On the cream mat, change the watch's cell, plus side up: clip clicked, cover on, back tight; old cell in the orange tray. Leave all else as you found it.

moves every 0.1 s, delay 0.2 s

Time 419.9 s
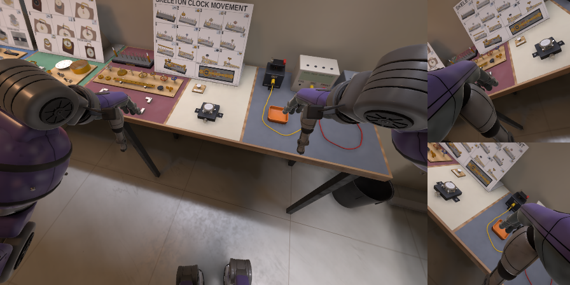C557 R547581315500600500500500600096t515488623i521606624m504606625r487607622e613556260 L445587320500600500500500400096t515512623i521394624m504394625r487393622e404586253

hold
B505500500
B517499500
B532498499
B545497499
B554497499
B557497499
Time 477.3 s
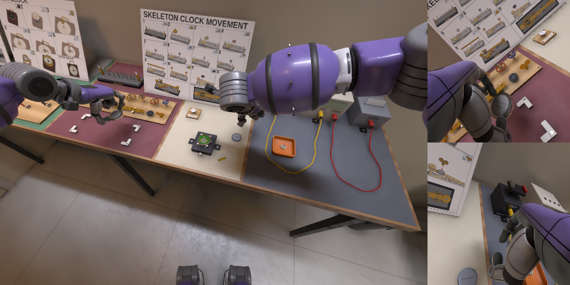C557 R525609347503600503569496572010t518529606i518564607m506544574r490540566e573532302 L417606348499600500458500409024t516480607i517427608m506455563r490457556e380540259

R454500522500490500500
R453500523500490501500
R453500523501490501500
R453499522501490501500
R455500521501491500500e459515495
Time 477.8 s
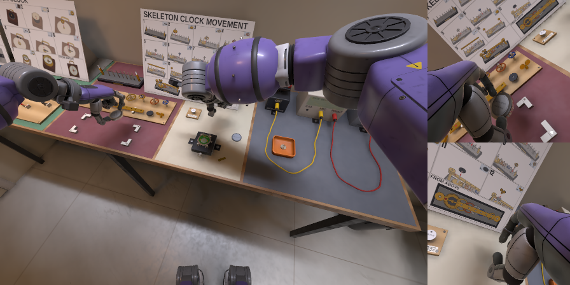C557 R497609360503600503553496585010t518529606i518564607m506544574r490540566e546536306 L417606348499600500458500409024t516480607i517427608m506455563r490457556e380540259

R459503520501491500500e461522492
R468511516501492500500e466527489
R480520511501494501500e475528488
R491526506e484527489
R498526502501499500500e490522491
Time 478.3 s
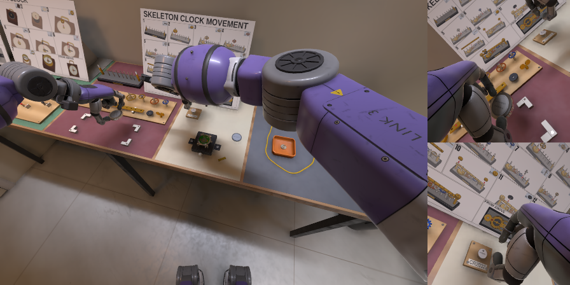C557 R478613369502600503540497592010t518529606i518564607m506544574r490540566e527547301 L417606348500600500458500409024t516480607i517427608m506455563r490457556e380540259

R500518501
R501508501
hold
hold
hold
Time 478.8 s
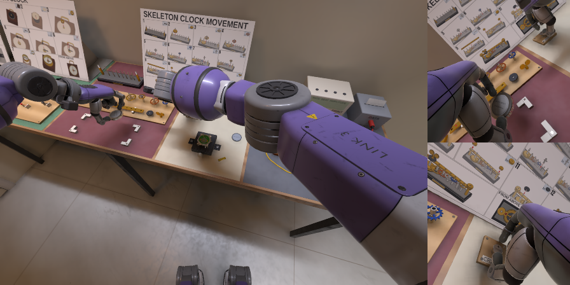C557 R478621369502600504539496592010t518529606i518564607m506544574r490540566e523552298 L417606348500600500458500409024t516480607i517427608m506455563r490457556e380540259

R502502502i500501500
R503504503
R504505503
R503505503
R502505502
R501505501
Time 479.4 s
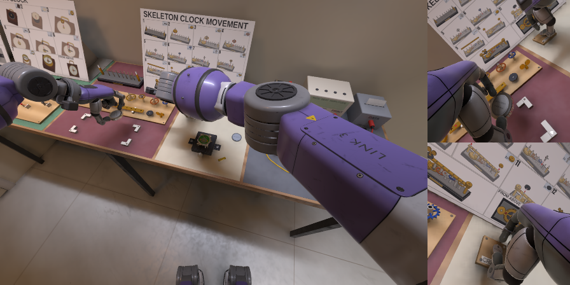C557 R479622370502600504539496592010t518529606i518565607m506544574r490540566e523553298 L417606348500600500458500409024t516480607i517427608m506455563r490457556e380540259

hold
R500501500
hold
hold
Rt500503500i500498500
Rt500505500i500495500
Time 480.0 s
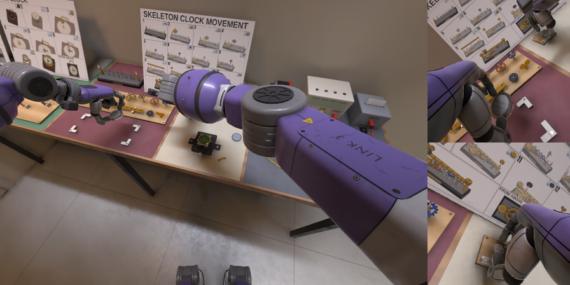C557 R479624371502600504539496592010t518529606i518565607m506544574r490540566e522554297 L417606348500600500458500409024t516480607i517427608m506455563r490457556e380540259

hold
Ri501495500
Rt500499499i500498499
R500501500t500501498i500496498m500500497r500500498
Rt500502498i500497498r500500497
R500498500t501505498i501496498m500500497
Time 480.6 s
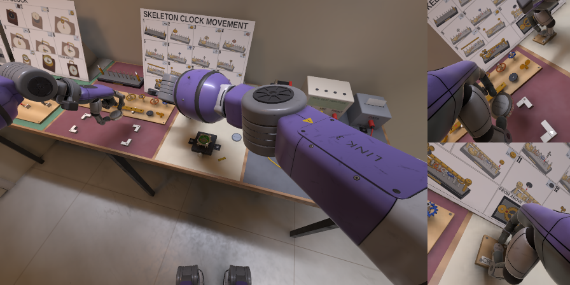C557 R479624371502600504539496592006t518531607i518562608m506544574r490540566e522554297 L417606348500600500458500409024t516480607i517427608m506455563r490457556e380540259

R500495500m500500497r500500497
R500492500t500504498m500500497r500500497
R500489500m500500497
R500484500m500500497r500501497
R500479499500501500500 Lt499495498
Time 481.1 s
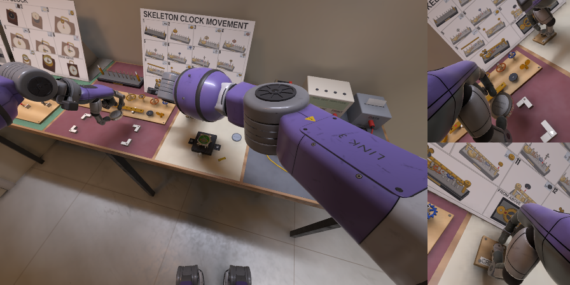C557 R479622371502600504539496592006t518532606i518562608m506544569r490540561e523553298 L417606348500600500458500409024t516480607i517427608m506455563r490457556e380540259

R502475495500505500500m500500497r500501498
R503475489500510500500
R506483480500514500500
R508491472500517500500
R509497469500518500500
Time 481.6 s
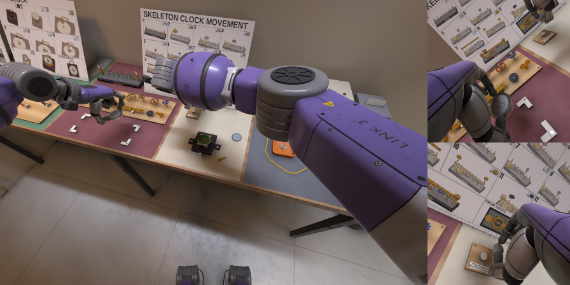C557 R480610367502600504548495588006t518532606i518562608m506544565r490542558e529547301 L417606348500600500458500409024t516480607i517427608m506455563r490457556e380540259

R509500469499518500500
R509501469499517500500
R509501469499518499500
R509501468499518499500
R509501468499518500500
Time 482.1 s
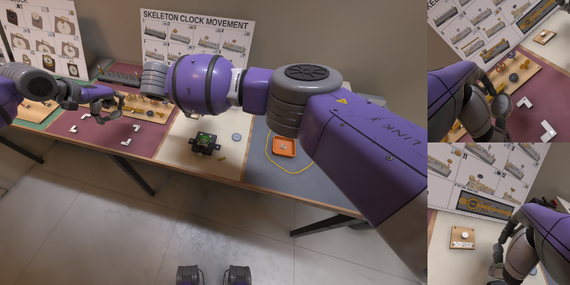C557 R485609353502600504571495570006t518532606i518562608m506544564r490542558e533548302 L417606348500600500458500409024t516480607i517427608m506455563r490457556e380540259

R510503468499518500500e504506499
R509506470499518499500e502504499
R507513476499515499500e498506498
R504520483499512500500e496510496
R502522492499507500500
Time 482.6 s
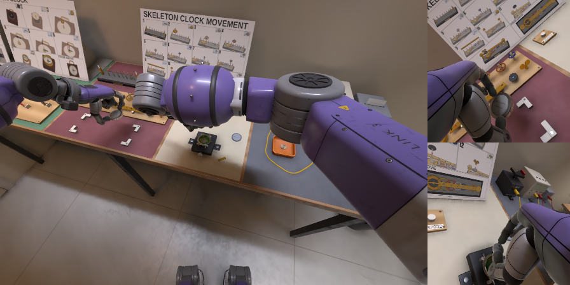C557 R489610337504600503589496545006t518532606i518562608m506544564r490542558e535551301 L417606348500600500458500409024t516480607i517427608m506455563r490457556e380540259

R501521497
R500512500
R500504500500500500500
hold
hold
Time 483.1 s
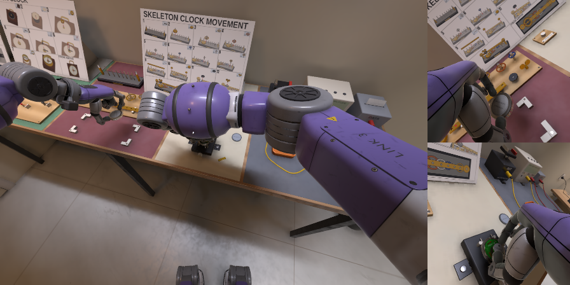C557 R491619332504600501594496534006t518532606i518562608m506544564r490542558e533556299 L417606348500600500458500409024t516480607i517427608m506455563r490457556e380540259

R500502499
R500505499 Lt501495499
R500505499
R500504500
hold
hold
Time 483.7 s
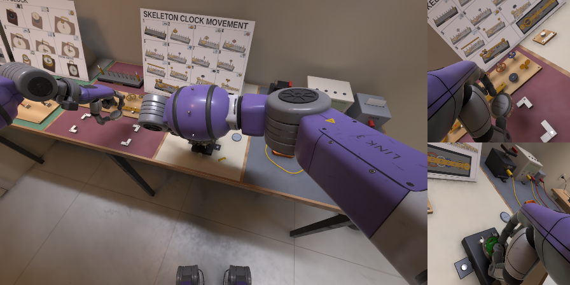C557 R491621332504600501594496534006t518532606i518562608m506544564r490542558e533557299 L417606348500600500458500409024t516480607i517427608m506455563r490457556e380540259

Rt500503499i500497499m500501500
Rt500501500i500499500m500501500
Rt500499500i500501500m500499500
Rt500498500m500499500
Rt500497501i500502500
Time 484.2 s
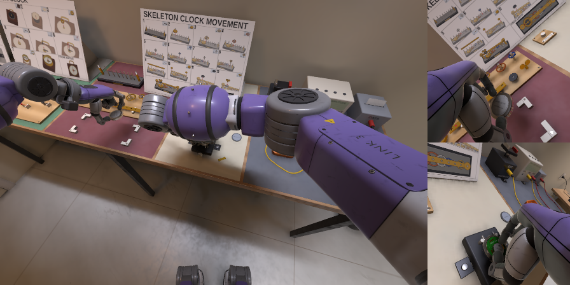C557 R491621332504600501594496534007t518532606i518562608m506544564r490542558e533557299 L417606348500600500458500409024t516480607i517427608m506455563r490457556e380540259

Rt500496501i500503500
Rt499494501i499505500m500500502r500500501
Rt499494501m500500505r500499504
Rt499495501m500500506r500499506
Rt500496501m500500506r500499505
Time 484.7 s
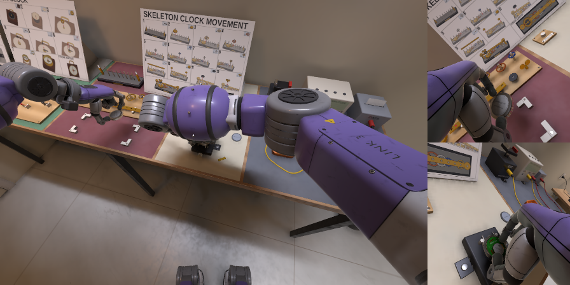C557 R491621332504600501594496534013t517527606i518567608m506543565r490542558e533557299 L417606348500600500458500409024t516480607i517427608m506455563r490457556e380540259

R500500500m500500505r500500504
R500495500
R501490499t500501500
R507489494t500502500
R514492487t500503500e519496504
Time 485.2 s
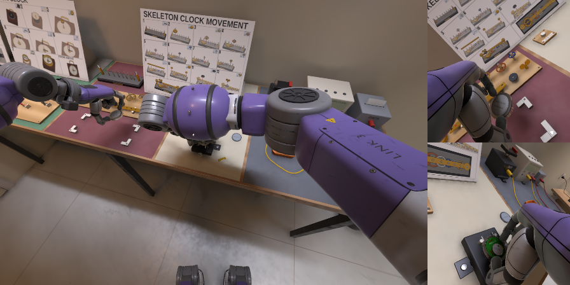C557 R491620332504600501594496534018t517523607i517568608m506543574r490541565e533556299 L417606348500600500458500409024t516480607i517427608m506455563r490457556e380540259

R521496478500500501500e527493506
R526500473e531491505
R525508474e526491504
R520515480499501501500e516491503
R511521488e505494502
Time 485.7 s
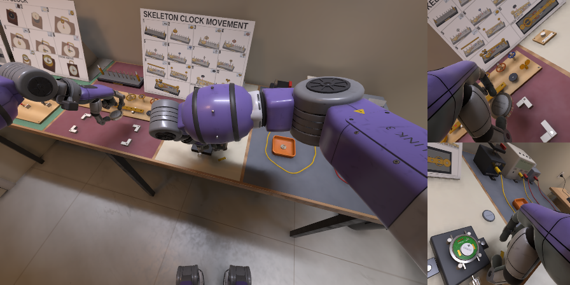C557 R500617322503600502594497534015t517526607i517568608m506543574r490541565e544553302 L417606348500600500458500409024t516480607i517427608m506455563r490457556e380541259

R504520496499500500500e496496501
R501513499e494498501
R500504501
hold
hold
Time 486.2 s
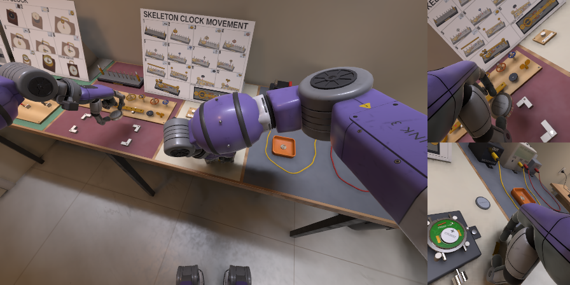C557 R504626318502600501594497534015t517526607i517568608m506543574r490541565e547550303 L417606348500600500458500409024t516480607i517427608m506455563r490457556e380540259

R502502500500501500500
R504504500
R505506500500501500500
R504506500500501500500
R502506500500501500500
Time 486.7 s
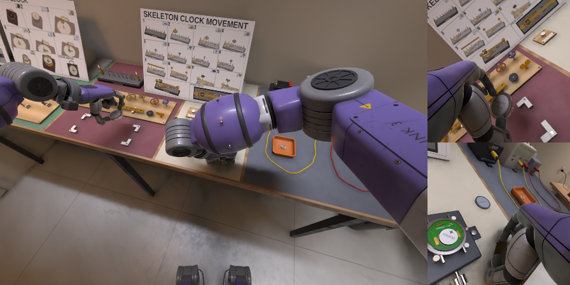C557 R505627318502600501594497533015t517526607i517568608m506543574r490541565e547551303 L417606348500600500458500409024t516480607i517427608m506455563r490457556e380540259

R500505500500501500500
hold
R500501500
Rt500499500
hold
Rt500501500i500497500
Rt501504500i501495500
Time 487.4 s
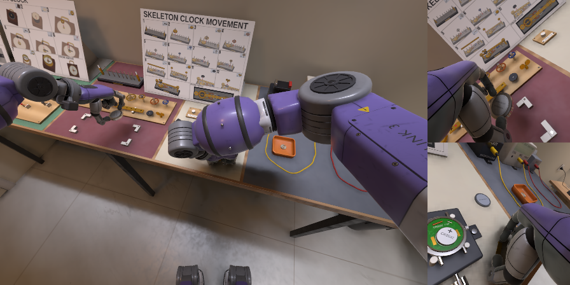C557 R506629318502600501595497532015t517526606i517568608m506543574r490541565e548552302 L417606348500600500458500409024t516480607i517427608m506455563r490457556e380540259

hold
Rt501504500i501495500
Rt500500499i500498499
Rt500501499m500500498r500500498
Ri500498498m500500497r500500497
R500498500m500500497
R500495500m500500497r500500497
R500492500
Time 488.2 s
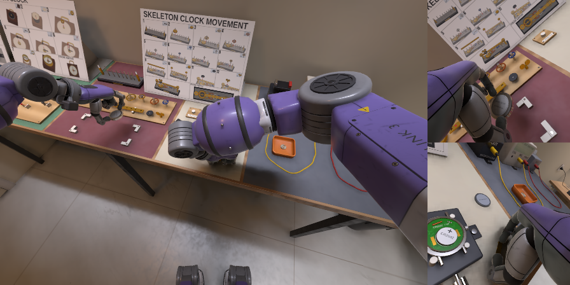C557 R506629318502600501595497532012t517528606i517565608m506543572r490541564e548552302 L417606348500600500458500409024t516480607i517427608m506455563r490457556e380540259

R500489500
R500483501e500486504
R499479501500502500500e497478506
R494480504500508500500e490479505
R489484508500515500500e484489502
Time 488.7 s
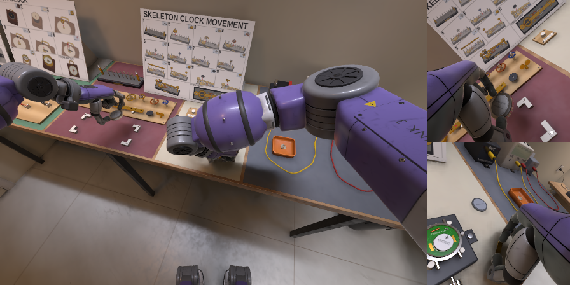C557 R506623319502600501595497531012t517528607i518565608m507543569r490541561e548546304 L417606348500600500458500409024t516480607i517427608m506455563r490457556e380540259

R485491511499518500500
R483496512499518500500
R482498514500518500500e474511496
R482499514501518500500e475515493
R482501513500519500500
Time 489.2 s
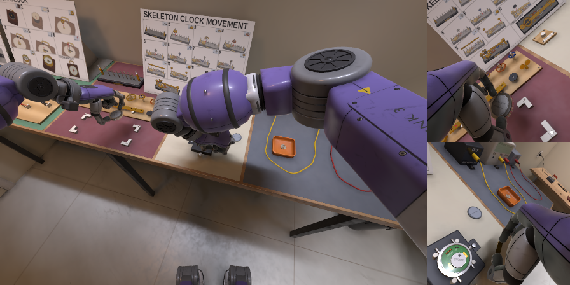C557 R500617323503600500600497507012t517528607i518565608m507543569r490541561e540544304 L417606348500600500458500409024t516480607i517427608m506455563r490457556e380540259

R483501512500518500500
R484503512500516500500
R487504510501513500500
R492503506501508500500
hold
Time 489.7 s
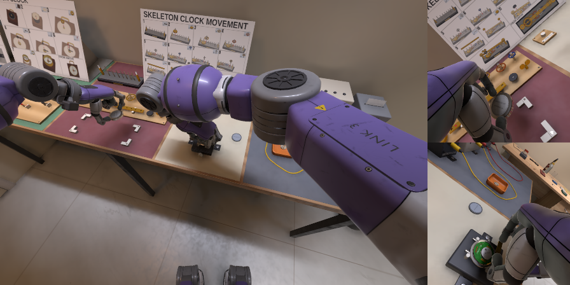C557 R490618330503600498596497472012t517528607i518565607m507543569r490541561e521550298 L417606348500600500458500409024t516480607i517427608m506455563r490457556e380540259

hold
hold
R503503502
R505505503
R504505503
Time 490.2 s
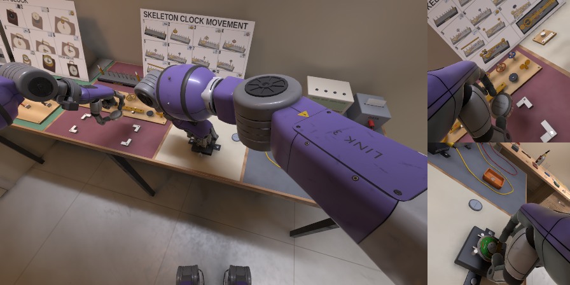C557 R489618331503600499595497468012t517528607i518565607m507543569r490541561e519550297 L417606348500600500458500409024t516480607i517427608m506455563r490457556e380540259

R502504502
hold
hold
hold
R500500500i500499500
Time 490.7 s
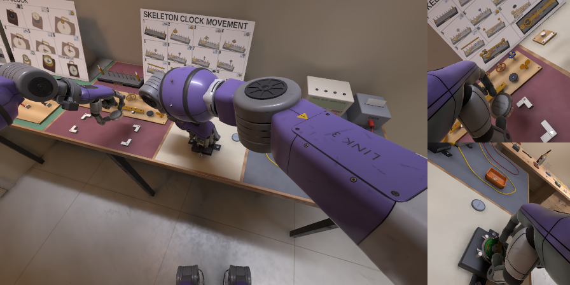C557 R491620332503600499595497468012t517528607i518565607m507543569r490541561e519551297 L417606348500600500458500409024t516480607i517427608m506455563r490457556e380540259

Rt499500500i500499500
Rt500499500i500501500
Rt500498500i500502500
Rt500497500i500503500
Rt500497500i500504500m500500502r500500502
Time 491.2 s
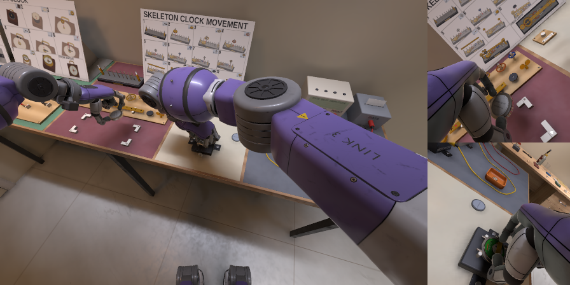C557 R490620332503600499595497468012t517527607i517565608m507543569r490541561e519551297 L417606348500600500458500409024t516480607i517427608m506455563r490457556e380540259

Rm500500504r500500504
hold
R500499500m500500503r500500503
R500498500
R497497501
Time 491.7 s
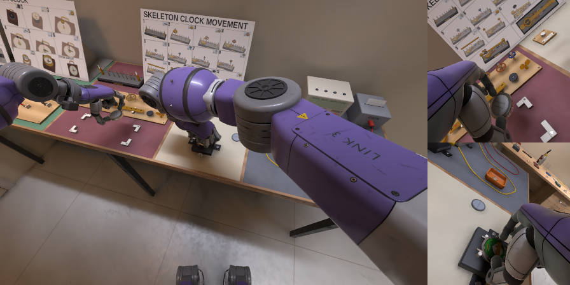C557 R490620332503600499595497468018t517524606i517570608m507543573r490541564e519551297 L417606348500600500458500409024t516480607i517427608m506455563r490457556e380540259

R493497503499500498500
R492497503
R495498501
hold
R501500500
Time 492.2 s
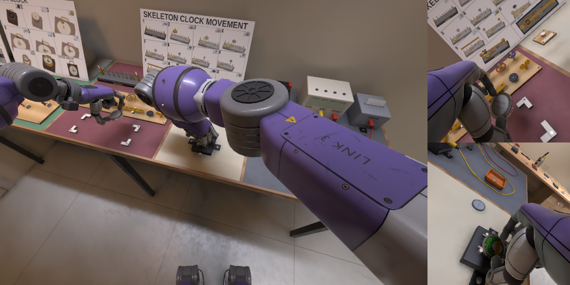C557 R488619333504600498594495468018t517524606i517570608m506543574r490541566e514550295 L417606348500600500458500409024t516480607i517427608m506455563r490457556e380540259

hold
hold
R495500502500499499500t499496500i499505500e488510490
R495500502500499498500e485513488
R498502498e492508493
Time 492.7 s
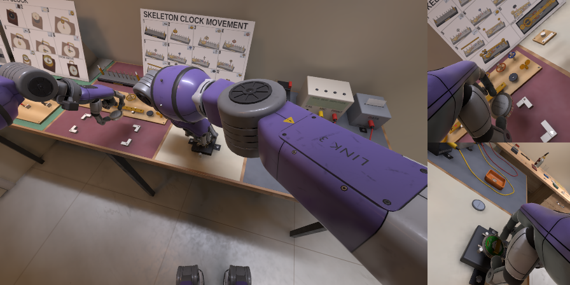C557 R488619333504600498595495468018t517524606i517570608m506543574r490541566e513550295 L417606348500600500458500409024t516480607i517427608m506455563r490457556e380540259

hold
hold
hold
R500500500
hold
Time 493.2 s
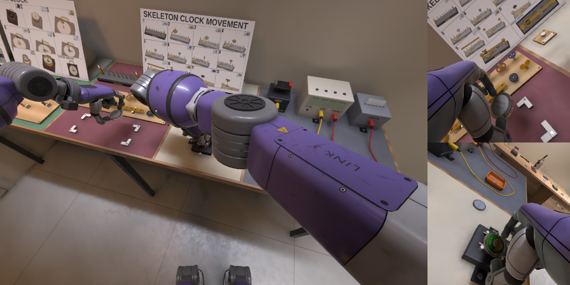C557 R487619333506600498595494469024t516520606i516575608m506543574r490541566e510553291 L417606348500600500458500409024t516480607i517427608m506455563r490457556e380540259

R500500500500499500500
R498500499500493499500
R496501498499487499500
R495501498499484498500
R495501498500484498500
R495501498500484498500
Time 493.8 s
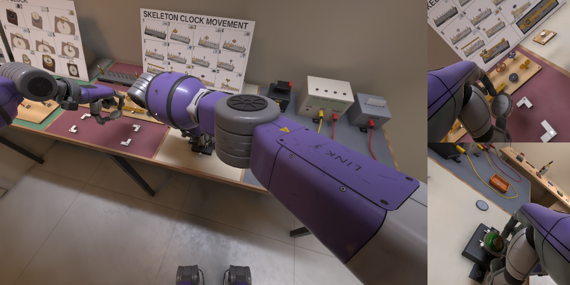C557 R486619333508600498598492481024t516520606i516575608m506543574r490541566e512554292 L417606348500600500458500409024t516480607i517427608m506455563r490457556e380540259

R496501498499486499500
R498503499499492499500
R499506500500497500500
R499507500
R500507500
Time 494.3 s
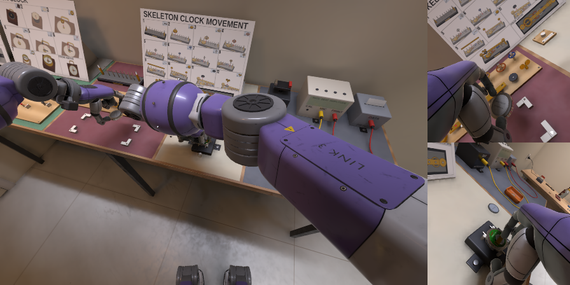C557 R484620332511599500599489503024t516520606i516575608m506543574r490541566e514555293 L417606348500600500458500409024t516480607i517427608m506455563r490457556e380540259

R500509500i500499501
R500510500
R499509500
Ri499500504
hold
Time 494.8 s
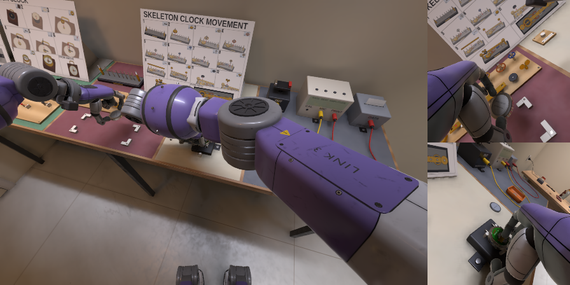C556 R484622332511599501599489503024t516520606i517574605m506543574r490541566e513556293 L417606348500600500458500409024t516480607i517427608m506455563r490457556e380540260

Ri499500505
R499506500t501502500i500499504
R499499500t501504500i500497503
R500493500499501502500
R504493500500507503500t500503500i500496501
R508495500500514503500t500500499i500499500
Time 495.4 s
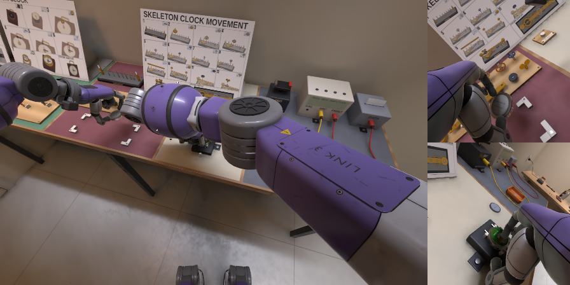C557 R484621332511599501599489503021t517522607i517574608m506543574r490541566e513555293 L417606348500600500458500409024t516480607i517427608m506455563r490457556e380540259

R510498500500516504500t500501499i500498499m500500498r500500498e507495505
R511500500500517504500t500498500i500499500m500501500r500499500e510495506
R511501501500517504500t500501500i501497499m500500499r500500499
R510502500500515503500i500499500m500500501r500500501
R506504500500509502500t500502500i500498500
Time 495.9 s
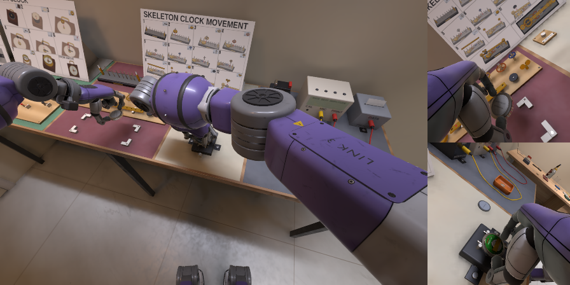C557 R488619332505600499597495478019t517523606i517570607m506544573r490540565e518554295 L417606348500600500458500409024t516480607i517427608m506455563r490457556e380540259

R502506500t500499501i500500501r500500501
R500504500500500500500t500500501
hold
hold
hold
